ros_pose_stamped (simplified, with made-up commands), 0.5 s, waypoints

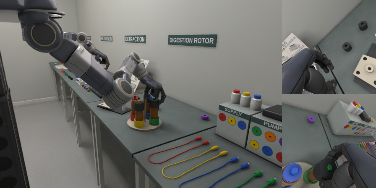R 560 -103 921, 0 -1 -100, 71 -70 0, 47, tips 15 15 124, 24 78 125, 6 76 125, -10 43 56, -22 41 51. L 454 380 1031, 0 0 -100, -99 15 0, 23, tips 15 -28 124, 24 -66 125, 6 -66 125, -10 -40 66, -22 -39 60. Base. Camera 27 -891 1245, 48 83 -29, 87 -50 -1
right_pose: {position: {x: 0.5598, y: -0.1030, z: 0.9212}, orientation: {x: 0.922, y: 0.386, z: -0.002, w: 0.002}}
right_gripper: {position: 0.0475}
right_thumb: {thumb_x: 0.0147, thumb_y: 0.0146, thumb_z: 0.1241}
right_index: {index_x: 0.0240, index_y: 0.0776, index_z: 0.1250}
right_middle: {middle_x: 0.0062, middle_y: 0.0765, middle_z: 0.1248}
right_ring: {ring_x: -0.0100, ring_y: 0.0432, ring_z: 0.0560}
right_little: {little_x: -0.0217, little_y: 0.0413, little_z: 0.0511}
left_pose: {position: {x: 0.4537, y: 0.3796, z: 1.0312}, orientation: {x: 0.650, y: -0.760, z: 0.001, w: 0.001}}
left_gripper: {position: 0.0233}
left_thumb: {thumb_x: 0.0147, thumb_y: -0.0278, thumb_z: 0.1238}
left_index: {index_x: 0.0238, index_y: -0.0661, index_z: 0.1252}
left_middle: {middle_x: 0.0060, middle_y: -0.0660, middle_z: 0.1251}
left_ring: {ring_x: -0.0098, ring_y: -0.0400, ring_z: 0.0662}
left_little: {little_x: -0.0216, little_y: -0.0394, little_z: 0.0596}
base: {forward: 0.0000, left: 0.0000, turn_left: 0.000}

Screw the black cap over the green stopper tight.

right_pose: {position: {x: 0.5596, y: -0.1037, z: 0.9221}, orientation: {x: 0.744, y: 0.668, z: -0.002, w: -0.001}}
right_gripper: {position: 0.0578}
right_thumb: {thumb_x: 0.0146, thumb_y: 0.0104, thumb_z: 0.1241}
right_index: {index_x: 0.0239, index_y: 0.0825, index_z: 0.1251}
right_middle: {middle_x: 0.0062, middle_y: 0.0829, middle_z: 0.1248}
right_ring: {ring_x: -0.0100, ring_y: 0.0414, ring_z: 0.0608}
right_little: {little_x: -0.0212, little_y: 0.0398, little_z: 0.0558}
left_pose: {position: {x: 0.4528, y: 0.3792, z: 1.0319}, orientation: {x: 0.650, y: -0.760, z: 0.001, w: 0.000}}
left_gripper: {position: 0.0229}
left_thumb: {thumb_x: 0.0148, thumb_y: -0.0278, thumb_z: 0.1238}
left_index: {index_x: 0.0238, index_y: -0.0654, index_z: 0.1252}
left_middle: {middle_x: 0.0060, middle_y: -0.0661, middle_z: 0.1251}
left_ring: {ring_x: -0.0099, ring_y: -0.0399, ring_z: 0.0662}
left_little: {little_x: -0.0214, little_y: -0.0395, little_z: 0.0597}
base: {forward: 0.0001, left: 0.0001, turn_left: 0.000}
